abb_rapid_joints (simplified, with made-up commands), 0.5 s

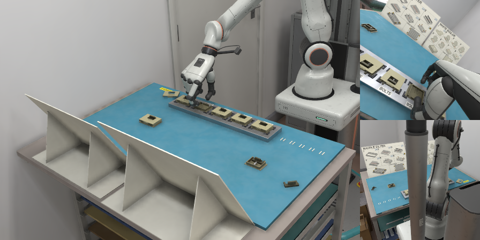R joints 53 4 129 47 42 -108, 440 -288 52, 3 1 -100, 100 -1 3, 29, tips 24 32 155, 24 101 156, 9 63 93, -14 60 81, -31 59 73. Torso joints 427. Base. Camera 1663 766 904, -62 -60 -50, -66 74 -7
MoveAbsJ [52.5,4.0,128.9,47.2,41.9,-107.8], v10, fine, tool0;
g_MoveTo 28.5;
Set_thumb [23.6,32.0,154.8];
Set_index [23.9,101.0,156.4];
Set_middle [9.2,62.7,93.1];
Set_ring [-13.9,60.3,80.9];
Set_little [-31.4,58.8,73.3];
Set_torso [427.5];
Set_base [0.0,0.0,0.0];

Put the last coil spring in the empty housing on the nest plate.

MoveAbsJ [38.3,0.3,127.8,37.2,24.7,-65.2], v200, fine, tool0;
g_MoveTo 18.7;
Set_thumb [23.6,37.8,154.8];
Set_index [23.9,95.7,156.4];
Set_middle [9.2,61.5,105.8];
Set_ring [-13.9,57.5,94.0];
Set_little [-30.1,55.8,85.1];
